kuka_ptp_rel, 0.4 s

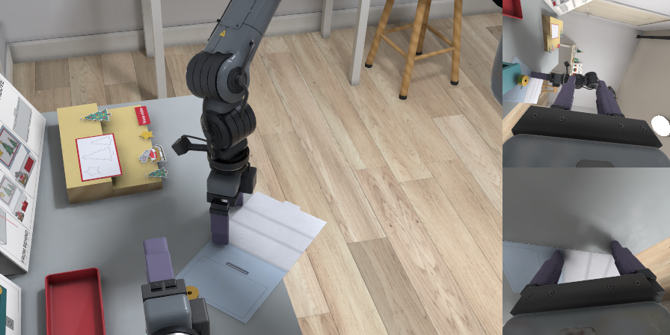R joints 69 61 -113 101 -49 -17 -28, 363 -365 14, 1 1 -100, -46 -89 -1, 90. L joints 58 29 -93 78 2 41 -32, 512 -80 241, -1 -100 0, 0 0 100, 41. Torso joints 697. Camera 550 529 911, -19 -74 -65, -97 23 2

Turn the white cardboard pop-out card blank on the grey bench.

R: PTP_REL {A1 0.18, A2 -2.37, A3 -0.89, A4 -1.98, A5 0.52, A6 0.48, A7 -3.07}
L: PTP_REL {A1 -0.14, A2 -0.15, A3 -0.05, A4 -0.29, A5 0.08, A6 0.14, A7 -0.10}
SET_torso({t1 1.8})
